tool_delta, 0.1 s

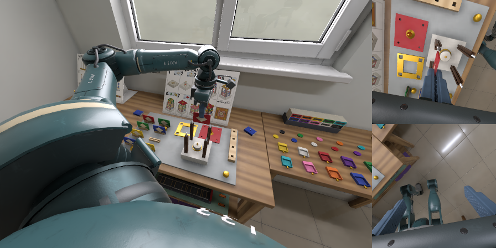R 386 150 -19, 0 100 0, 66 0 -75, 110. L 64 326 422, 0 100 0, -31 0 -95, 2. Base. Head 48 42. Camera 532, 0 67 74, 100 0 0

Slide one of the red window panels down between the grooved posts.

R500500500 L500500505500500500498 B500500500
